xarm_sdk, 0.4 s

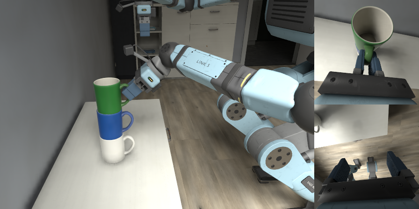R 626 -188 377, 0 0 -100, 0 -100 0, 94. L 688 155 240, 76 0 -65, 0 -100 0, 14. Camera 647 842 508, -6 -91 -41, -100 7 -2
right.set_servo_cartesian([625.6, -187.8, 377.2, 180.0, 0.0, 0.0])
right.set_gripper_position(850)
left.set_servo_cartesian([687.8, 155.4, 240.0, -179.9, -49.8, -0.1])
left.set_gripper_position(125)

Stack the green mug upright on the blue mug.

right.set_servo_cartesian([625.4, -187.9, 377.4, 180.0, 0.0, 0.0])
left.set_servo_cartesian([687.2, 155.6, 240.0, -179.9, -49.8, -0.1])
left.set_gripper_position(451)
